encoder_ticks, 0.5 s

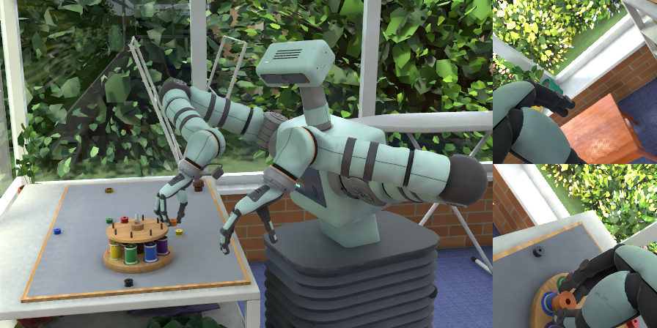R joints 123 47 -92 121 96 -93 133, 488 -19 135, -1 0 -100, 100 -1 -1, 13, tips 12 25 104, 21 51 106, 5 51 105. L joints -25 103 59 124 111 -82 66, 452 360 212, 0 0 -100, -100 0 0, 81, tips 13 10 103, 18 -89 104, 3 -90 105. Torso joints 139. Base. Camera 871 1299 634, -39 -89 -25, -92 40 0
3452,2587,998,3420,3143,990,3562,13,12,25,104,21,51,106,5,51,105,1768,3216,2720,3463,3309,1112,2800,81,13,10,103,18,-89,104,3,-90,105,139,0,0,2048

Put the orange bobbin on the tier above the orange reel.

3408,2721,1047,3312,3157,1050,3289,0,14,37,101,19,42,103,5,48,104,1768,3216,2720,3462,3309,1112,2799,81,13,10,103,18,-89,104,3,-90,105,139,0,0,2048
